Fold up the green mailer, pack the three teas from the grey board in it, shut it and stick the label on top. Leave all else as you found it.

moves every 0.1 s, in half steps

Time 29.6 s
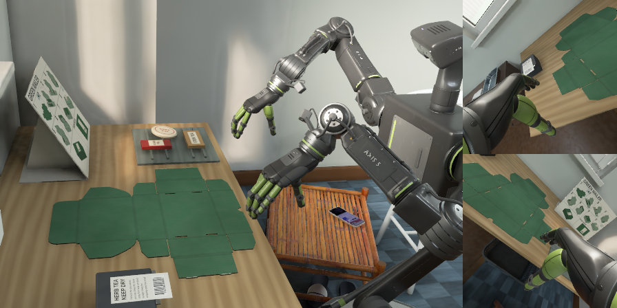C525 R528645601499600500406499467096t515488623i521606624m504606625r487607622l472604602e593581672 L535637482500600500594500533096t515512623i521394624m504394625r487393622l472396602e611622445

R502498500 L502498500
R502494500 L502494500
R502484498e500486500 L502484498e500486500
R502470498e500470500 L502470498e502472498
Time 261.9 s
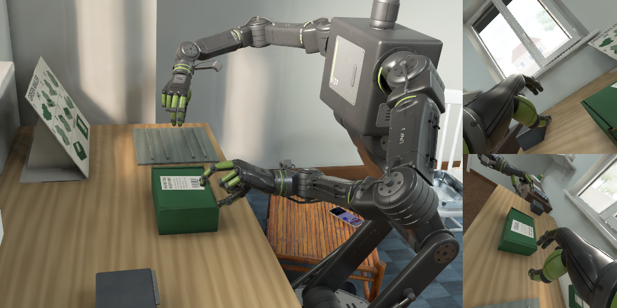C525 R471639600497597474489474404057t515511624i524583625m506582626r490541566l478539560e530586681 L500642501419558488557582508056t515489625i524418625m506418625r490460566l478461560e588608446

R504498501
hold
hold
hold
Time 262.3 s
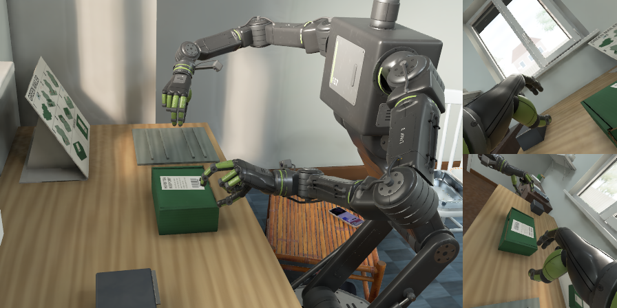C525 R471639600497597474489474404057t515511624i524583625m506582626r490541566l478539560e530586681 L500642502419558488557582508056t515489625i524418625m506418625r490460566l478461560e588608446

hold
hold
hold
hold
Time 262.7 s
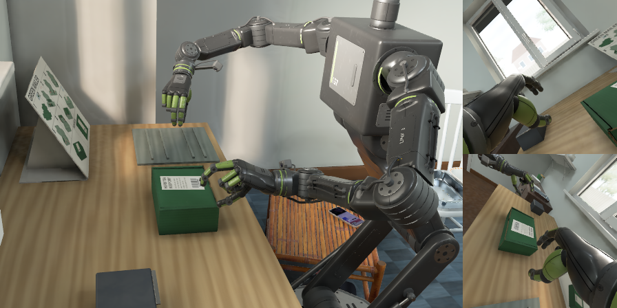C525 R471639600497597474489474404057t515511624i524583625m506582626r490541566l478539560e530586681 L500642502419558488557582508056t515489625i524418625m506418625r490460566l478461560e588608446

hold
hold
hold
hold
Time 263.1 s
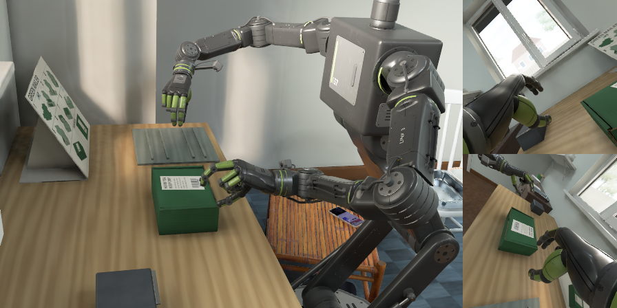C525 R471639600497597474489474404057t515511624i524583625m506582626r490541566l478539560e530586681 L500642502419558488557582508056t515489625i524418625m506418625r490460566l478461560e588608446

done
